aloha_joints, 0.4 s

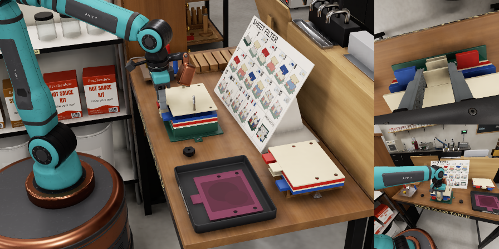R joints 44 -13 120 1 72 -34, 391 -309 88, 2 0 -100, 18 98 0, 35. Camera -73 -1692 897, 31 79 -52, 92 -39 -4
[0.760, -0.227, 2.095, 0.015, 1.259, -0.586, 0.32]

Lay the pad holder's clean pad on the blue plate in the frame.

[0.759, -0.220, 2.117, 0.015, 1.231, -0.586, 0.45]
